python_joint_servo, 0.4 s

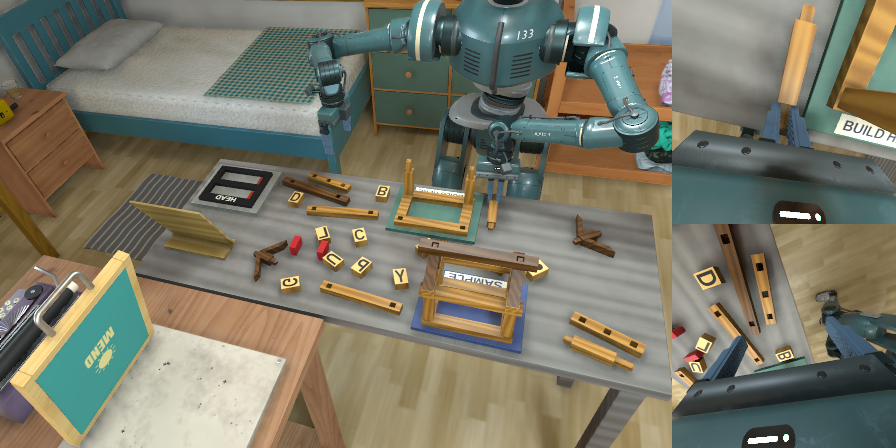R joints 26 79 -16 119 -93 104 -53, 351 -393 162, 0 0 -100, -100 8 0, 110. L joints 81 24 -109 124 56 -82 -68, 337 61 16, 25 3 -97, 10 -99 -1, 11. Torso joints 432. Base. Camera 1416 146 1001, -62 -35 -70, -38 92 -12
right.servo_j([0.454, 1.382, -0.275, 2.076, -1.629, 1.818, -0.928])
right.gripper.move(0.110)
left.servo_j([1.410, 0.426, -1.904, 2.170, 0.975, -1.433, -1.183])
left.gripper.move(0.011)
torso.move(0.432)
base.move(0.000, 0.000, 0.000)

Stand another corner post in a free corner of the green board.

left.servo_j([1.499, 0.484, -1.786, 2.187, 1.187, -1.473, -1.229])
left.gripper.move(0.000)
